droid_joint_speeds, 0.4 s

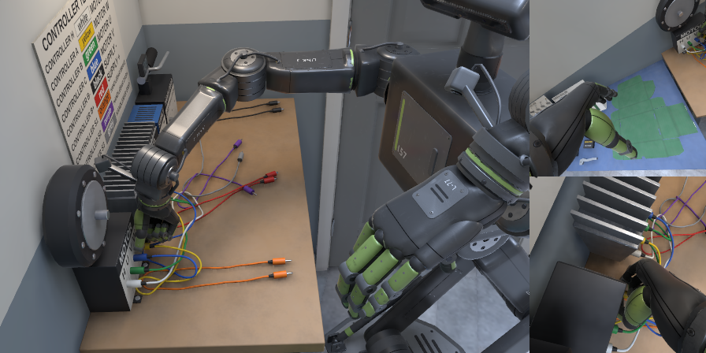R joints 92 16 -103 64 -95 81 -10, 622 -100 907, 43 38 -82, -32 -78 -53, 0, tips 14 37 105, 18 59 108, 7 45 62, -10 43 55, -22 42 51. L joints 23 119 18 118 116 -79 34, 327 334 1232, 0 0 -100, -100 0 0, 96, tips 15 12 123, 21 -106 124, 4 -106 125, -13 -107 122, -28 -104 102. Torso joints 401. Base. Camera 540 620 1634, -19 -76 -63, -96 26 -2

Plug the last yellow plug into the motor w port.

[0.01, 0.04, -0.01, 0.11, -0.03, -0.02, 0.03, 1.00, 0.000, 0.000, 0.000, 0.000, 0.000, 0.000, 0.000, 0.000, 0.000, 0.000, 0.000, 0.000, 0.000, 0.000, 0.000, 0.00, 0.00, 0.00, 0.00, 0.00, 0.00, 0.00, 0.00, 0.000, 0.000, 0.000, 0.000, 0.000, 0.000, 0.000, 0.000, 0.000, 0.000, 0.000, 0.000, 0.000, 0.000, 0.000, 0.000, 0.000, 0.000, 0.000]
